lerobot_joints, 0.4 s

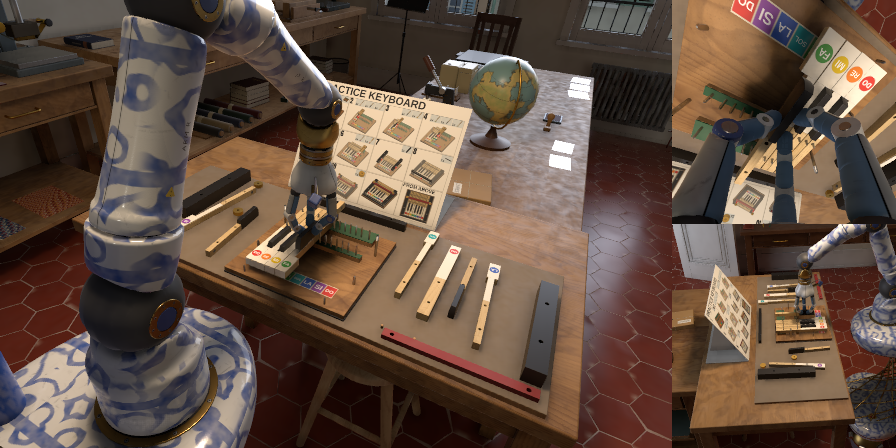R joints 1 15 -2 114 4 51 -97, 456 -7 102, 0 5 -100, -2 100 5, 16, tips 0 -11 147, 15 10 147, -15 10 146. Torso joints 495. Base. Camera -172 -371 585, 75 37 -55, 47 -88 5
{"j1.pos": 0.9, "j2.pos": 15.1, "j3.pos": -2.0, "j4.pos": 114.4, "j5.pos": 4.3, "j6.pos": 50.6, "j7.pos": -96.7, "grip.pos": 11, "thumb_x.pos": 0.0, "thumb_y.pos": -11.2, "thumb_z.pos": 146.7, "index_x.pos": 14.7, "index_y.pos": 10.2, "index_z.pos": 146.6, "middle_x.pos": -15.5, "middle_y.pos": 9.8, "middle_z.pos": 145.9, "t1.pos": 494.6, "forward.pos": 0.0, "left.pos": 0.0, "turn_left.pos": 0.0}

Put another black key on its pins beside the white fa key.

{"j1.pos": 1.3, "j2.pos": 16.0, "j3.pos": -2.0, "j4.pos": 114.8, "j5.pos": 4.4, "j6.pos": 49.3, "j7.pos": -97.5, "grip.pos": 1, "thumb_x.pos": 0.0, "thumb_y.pos": 4.0, "thumb_z.pos": 138.2, "index_x.pos": 12.1, "index_y.pos": -1.1, "index_z.pos": 143.4, "middle_x.pos": -15.0, "middle_y.pos": 1.3, "middle_z.pos": 143.7, "t1.pos": 494.6, "forward.pos": 0.0, "left.pos": 0.2, "turn_left.pos": 0.0}
